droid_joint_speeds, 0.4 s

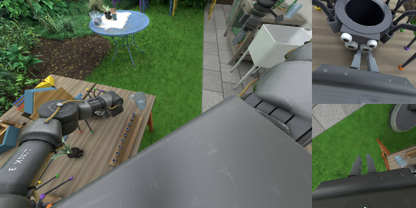R joints -15 129 -16 76 -56 48 -119, 395 -704 426, 12 7 -99, -54 84 0, 16. L joints 71 -10 -123 56 -71 -45 20, 621 98 36, 60 40 -69, 55 -84 0, 18. Torso joints 835. Base. Camera 110 -36 717, 46 -28 -84, -51 -86 0

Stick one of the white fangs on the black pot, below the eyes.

[0.00, 0.00, 0.00, 0.00, 0.00, 0.00, 0.00, 0.85, 0.00, 0.01, 0.00, -0.01, 0.02, 0.01, -0.02, 0.84, 0.000, 0.000, 0.000, 0.000]
